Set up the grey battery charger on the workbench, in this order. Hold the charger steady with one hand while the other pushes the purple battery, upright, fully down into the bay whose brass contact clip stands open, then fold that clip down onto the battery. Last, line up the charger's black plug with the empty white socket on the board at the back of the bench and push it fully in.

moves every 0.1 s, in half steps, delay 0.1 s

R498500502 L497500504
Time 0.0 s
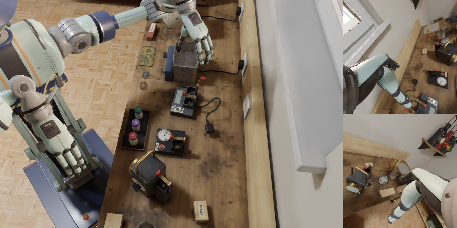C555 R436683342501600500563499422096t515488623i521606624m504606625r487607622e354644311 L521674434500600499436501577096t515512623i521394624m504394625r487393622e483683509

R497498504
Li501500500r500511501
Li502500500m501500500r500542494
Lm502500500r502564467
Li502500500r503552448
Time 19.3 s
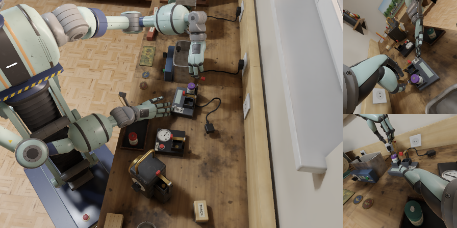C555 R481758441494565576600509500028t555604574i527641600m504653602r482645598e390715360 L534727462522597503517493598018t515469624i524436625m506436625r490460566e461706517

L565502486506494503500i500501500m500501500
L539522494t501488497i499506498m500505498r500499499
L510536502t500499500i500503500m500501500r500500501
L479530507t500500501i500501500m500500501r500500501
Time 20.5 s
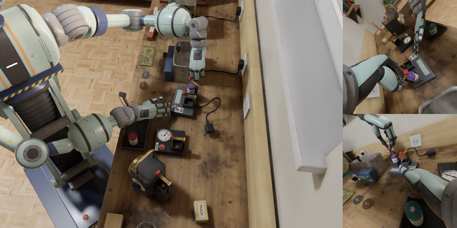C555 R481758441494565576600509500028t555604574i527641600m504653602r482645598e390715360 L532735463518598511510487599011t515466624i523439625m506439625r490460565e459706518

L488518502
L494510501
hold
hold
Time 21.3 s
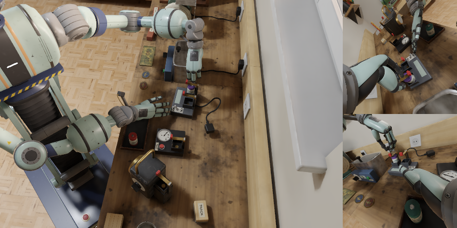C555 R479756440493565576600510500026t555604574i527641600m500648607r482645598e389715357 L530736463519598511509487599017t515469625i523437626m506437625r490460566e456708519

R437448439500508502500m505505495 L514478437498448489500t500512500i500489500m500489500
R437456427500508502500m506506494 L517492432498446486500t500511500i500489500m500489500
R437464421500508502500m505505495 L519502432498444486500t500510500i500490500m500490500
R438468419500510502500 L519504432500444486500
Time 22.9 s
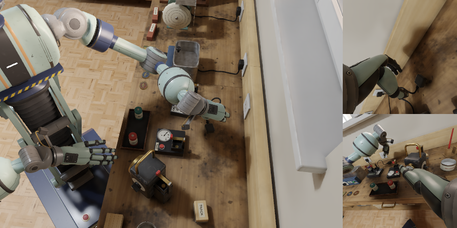C555 R432732374514566574595511472028t555604574i527641600m504653602r482645598e327700307 L547739410502587550400498507056t515489625i523417626m506417625r490460566e484714462

R442480418500510500500 L506542477509460497500
R442482416500510500500 L498534498504478499500
R444482418500510500500 L494522509
R447484423500508502500 L496512512500500500500
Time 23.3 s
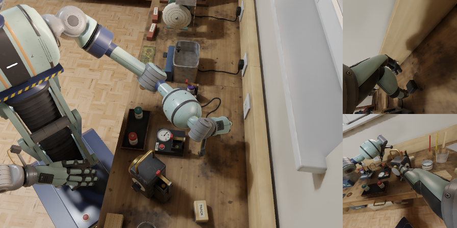C555 R420728354520566573593511464028t555604574i527641600m504653602r482645598e306690306 L549746403488583554402501478056t515489625i523417626m506417625r490460566e483714443

R454486432500508502500 L497504508
R467490450
R480496471500502500500
R492498489500502500500
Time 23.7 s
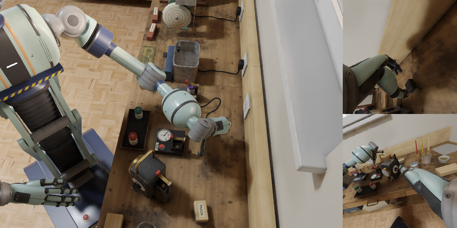C555 R410725339524566571591511459028t555604574i527641600m504653602r482645598e292683308 L549747404488583555402501478056t515489625i523417626m506417625r490460566e483714444

hold
hold
hold
hold
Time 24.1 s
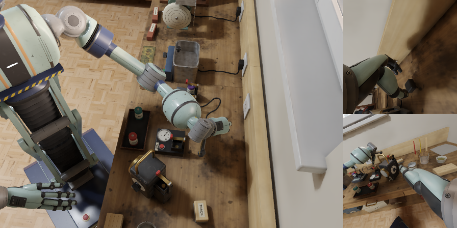C555 R409725337525566571590511458028t555604574i527641600m504653602r482645598e291683309 L549748404488583555402501478056t515489625i523417626m506417625r490460566e483714444

R499500504
hold
hold
L494510511
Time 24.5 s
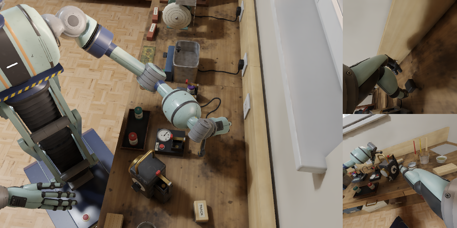C555 R409725337525566571590511458028t555604574i527641600m504653602r482645598e291683309 L549748404488583555402501478056t515489625i523417626m506417625r490460566e483714444

L491522519
L490528523
L490528523500500498500
L490528523
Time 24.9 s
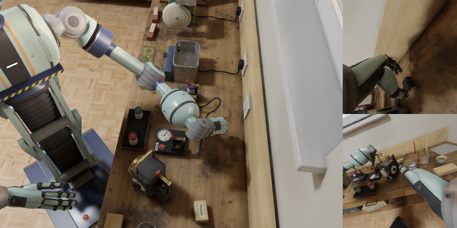C555 R409725337525566571590511458028t555604574i527641600m504653602r482645598e291683309 L548753407489583555402501478056t515489625i523417626m506417625r490460566e482717447

R499500504 L493524521t500497500i500501500m500502500
L494518515t500495500i500504500m500505500
L496512510
L497506508i500505500m500504500
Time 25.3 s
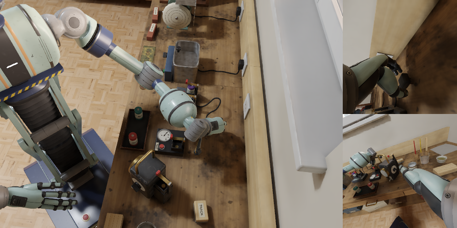C555 R409725337525566571590511458028t555604574i527641600m504653602r482645598e291683309 L547758411489583555402502478051t515486625i523420626m506420625r490460566e480719450

Lt500490498i500504499m500504499r500500499
Lt500500499i500501500m500501500r500500501
Lt500494499i500505499m500504499r500500499
Lt501483497i499511499m500510498r500500498
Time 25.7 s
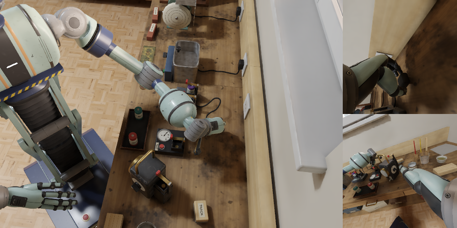C555 R409725337525566571590511458028t555604574i527641600m504653602r482645598e291683309 L547758411489583555402502478042t515480624i523423625m506424625r490460566e480720451

Lt500499501i500503500m500502501r499500500
Lt500504501m500502501r500500501
Lt501490498i500506499m500505499r500500501
Lt503471490i499515496m500514495r501500497
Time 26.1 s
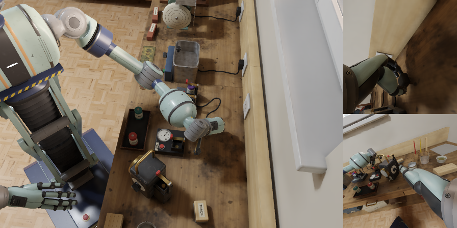C555 R409725337525566571590511458028t555604574i527641600m504653602r482645598e291683309 L547758411489583555402502478036t515478624i523427625m506428625r490460566e480720451

Lt504459483i498521494m499519492r500500497
Lt504462484r500500497
Li498522493m499519493r500500497
hold
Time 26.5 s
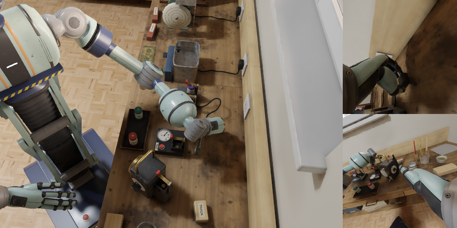C555 R409725337525566571590511458028t555604574i527641600m504653602r482645598e291683309 L547758411489583555402502478029t515473623i524429625m506430624r490460563e480720451

Lr500500497
Li497522493r500499497
hold
Ri500501499 L496498501
L496488501t505463484r500499498
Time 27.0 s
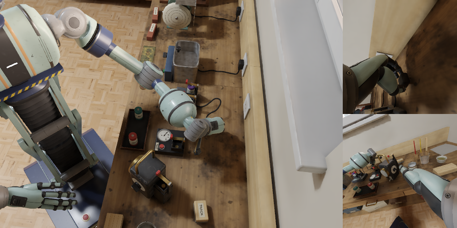C555 R409725337525566571590511458028t555604574i527642600m504653602r482645598e291683309 L547758411489583555402502478029t515473624i524429625m506430624r490459558e480720451

L497474504498498500500
Ri500501498 L502460511486488496500
L505454517475478494500r500499499
L508458526467468489500
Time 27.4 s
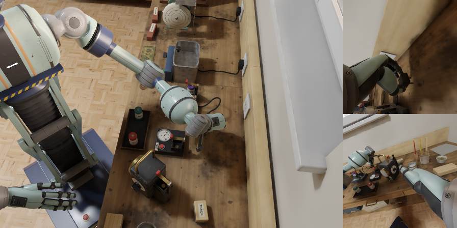C555 R410725337524566571590511458029t555604574i527642599m504653602r482645598e291683309 L547752412488587548404502472029t515473624i524429625m506431624r490458556e480719452

Ri500500499 L511468532462464486500
L515476535460462482500e500500510
Ri500501499 L514480537463462478500
Ri500504495 L514482539465462476500
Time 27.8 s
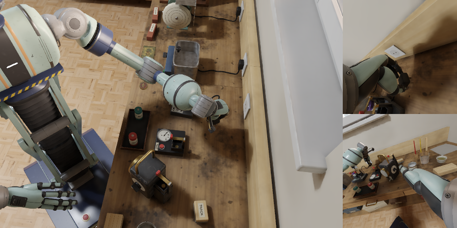C555 R410725337524566571590511458027t555604574i526639603m504653602r482645598e291683309 L550746417490598519415501447029t515473624i524429625m506431624r490457556e480719457

L514486539468462475500
L514488537468462471500
L515490535470462469500
L515492535475462468500
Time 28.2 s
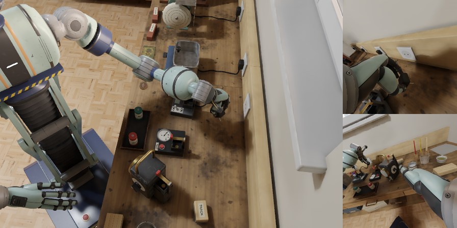C555 R409725337524566571590511458028t555604574i526640601m504653602r482645598e291683309 L555744423509599493434501425029t515473624i524429625m506431624r490457556e476724464

L515494533477462464500
L515498533478462462500
Ri501503496 L515500531480462460500
L518502527484462459500
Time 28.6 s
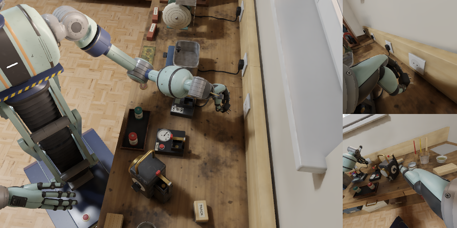C555 R410725337525566571590511458028t555604574i526640601m504653602r482645598e291683309 L560743430539590482458500409029t515473624i524429625m506431624r490457556e470730466

L519506523488462460500e490510474
L521512520490462458500e495506467
L524518516492464458500e501504458
Ri500503496 L527522508494474471500
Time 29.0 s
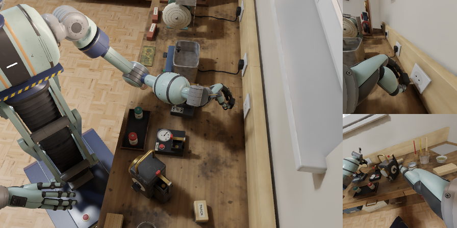C555 R409725337525566571590511458028t555604574i527640601m504653602r482645598e291683309 L566744434569572490486500401029t515473624i524429625m506431624r490457556e465733464

L528522504497484483500
L520516501499492492500
L508510501
L502502502
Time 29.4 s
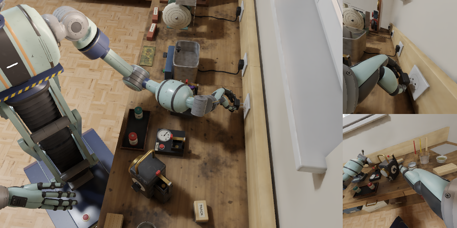C555 R410725337525566571590511458028t555604574i526641601m504653602r482645598e291683309 L572748435577564497496500400029t515474624i524429625m506431624r490457556e465733459

hold
Li496523492m500518493
L497498504
hold
Lt505466486i498521493m500516494
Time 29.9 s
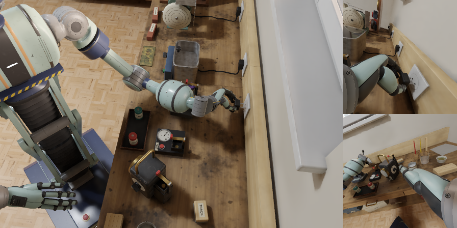C555 R409725337525566571590511458028t555604574i526641601m504653602r482645598e291683309 L573748435577564497496500400029t515474624i523429625m506431624r490457556e466733458

Lt504473491i498517495m500512496r500499499
L500500502t504474491
L502502502
L502502502500498498500
